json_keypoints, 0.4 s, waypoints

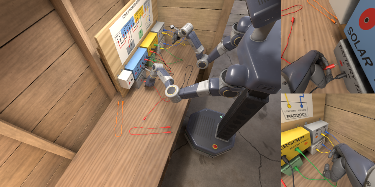R 553 -282 239, 42 13 -90, 29 -96 0, 11, tips 17 29 107, 17 65 108, 6 43 74, -10 40 66, -21 39 59. L 673 72 40, 51 -41 -75, 0 -87 48, 1, tips 18 -35 106, 18 -57 108, 7 -45 63, -10 -43 56, -22 -42 51. Base. Camera 202 775 1047, 37 -46 -81, -89 -43 -16
{"right": {"points": [502.9, -297.3, 346.8, 548.5, -267.3, 238.9, 557.5, -296.7, 238.9], "thumb": [17.2, 28.6, 106.8], "index": [17.4, 65.4, 108.1], "middle": [6.3, 43.3, 74.2], "ring": [-10.0, 39.9, 66.2], "little": [-21.1, 39.4, 59.2]}, "left": {"points": [610.9, 122.0, 130.1, 672.6, 63.0, 45.0, 672.5, 81.5, 34.8], "thumb": [18.4, -34.6, 106.2], "index": [18.5, -56.7, 107.9], "middle": [6.6, -44.7, 62.7], "ring": [-10.1, -42.9, 56.1], "little": [-21.9, -42.0, 50.9]}, "base": [0.0, 0.0, 0.000]}

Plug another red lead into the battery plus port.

{"right": {"points": [502.9, -297.4, 346.7, 548.6, -267.2, 238.8, 557.6, -296.9, 238.8], "thumb": [17.3, 28.5, 107.0], "index": [17.7, 64.6, 108.2], "middle": [6.3, 43.7, 73.8], "ring": [-10.0, 39.8, 66.1], "little": [-21.5, 39.4, 58.5]}, "left": {"points": [626.2, 122.1, 132.1, 681.9, 61.1, 44.5, 682.1, 78.9, 34.5], "thumb": [18.8, -39.8, 104.0], "index": [19.5, -51.4, 104.8], "middle": [6.6, -44.7, 63.1], "ring": [-10.0, -43.0, 55.9], "little": [-21.5, -41.9, 50.9]}}
